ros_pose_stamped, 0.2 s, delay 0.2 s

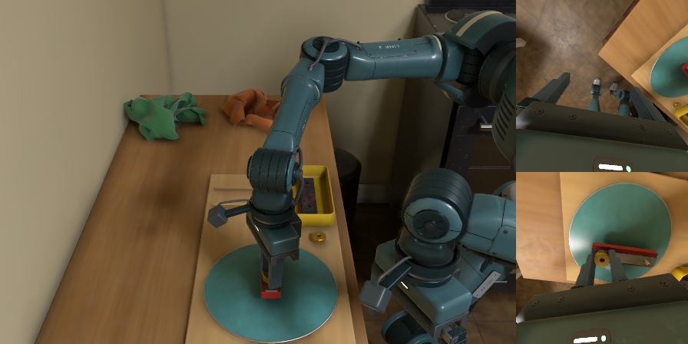R 564 -93 89, 1 0 -100, -9 -100 0, 25. L 514 174 193, 0 0 -100, 0 -100 0, 110. Base. Camera 874 495 752, -36 -74 -57, -90 44 -1
right_pose: {position: {x: 0.5644, y: -0.0926, z: 0.0895}, orientation: {x: 0.999, y: -0.047, z: 0.004, w: 0.000}}
right_gripper: {position: 0.0253}
left_pose: {position: {x: 0.5137, y: 0.1742, z: 0.1931}, orientation: {x: 1.000, y: 0.000, z: 0.000, w: 0.000}}
left_gripper: {position: 0.1100}
base: {forward: 0.0000, left: 0.0000, turn_left: 0.000}

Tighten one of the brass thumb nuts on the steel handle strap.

right_pose: {position: {x: 0.5644, y: -0.0925, z: 0.0895}, orientation: {x: 0.869, y: -0.495, z: 0.004, w: -0.001}}
right_gripper: {position: 0.0199}
left_pose: {position: {x: 0.5137, y: 0.1743, z: 0.1928}, orientation: {x: 1.000, y: 0.000, z: 0.000, w: 0.000}}
base: {forward: -0.0002, left: -0.0001, turn_left: 0.000}
